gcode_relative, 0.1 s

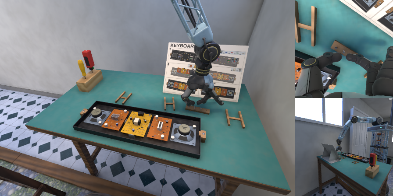R 707 -332 40, -1 0 -100, 61 -79 -1, 11, tips 0 -18 158, 30 125 157, 0 16 160, -30 122 159. Base. Camera 87 -413 523, 69 41 -60, 48 -88 -4

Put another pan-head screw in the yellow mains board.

G91 G1 X0.1 Y-0.1 Z-1.2 A0.0 B0.0 C0.0 S11.4
